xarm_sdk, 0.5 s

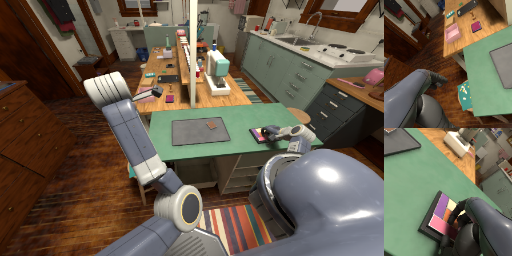R 348 -658 15, 10 -8 -99, 94 -31 12, 11, tips 18 28 107, 19 64 108, 6 45 63, -10 42 56, -22 42 51. L 509 -12 272, 0 0 -100, -100 0 0, 96, tips 15 12 123, 21 -106 124, 4 -106 125, -13 -107 122, -28 -104 102. Camera 104 -40 616, 63 -32 -71, -45 -89 0
right.set_servo_cartesian([347.9, -658.1, 15.2, 173.0, 2.6, 71.5])
right.set_gripper_position(98)
right.move_thumb(18.0, 28.1, 107.1)
right.move_index(18.8, 63.8, 108.3)
right.move_middle(6.3, 44.7, 62.9)
right.move_ring(-10.3, 42.1, 55.7)
right.move_little(-22.1, 42.0, 50.6)
left.set_servo_cartesian([509.2, -11.9, 272.2, 179.9, 0.1, -90.0])
left.set_gripper_position(850)
left.move_thumb(15.1, 12.0, 123.1)
left.move_index(21.1, -105.7, 124.2)
left.move_middle(4.0, -106.2, 125.3)
left.move_ring(-12.5, -106.9, 121.5)
left.move_little(-28.1, -104.4, 102.2)

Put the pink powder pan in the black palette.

right.set_servo_cartesian([348.4, -657.8, 14.3, 173.1, 2.6, 71.5])
right.set_gripper_position(160)
right.move_thumb(17.0, 24.1, 107.1)
right.move_index(18.5, 70.0, 108.7)
right.move_middle(6.3, 44.7, 62.8)
right.move_ring(-10.6, 42.4, 55.6)
right.move_little(-21.5, 41.6, 50.7)
left.set_servo_cartesian([509.6, -11.7, 272.1, 179.9, 0.2, -89.9])
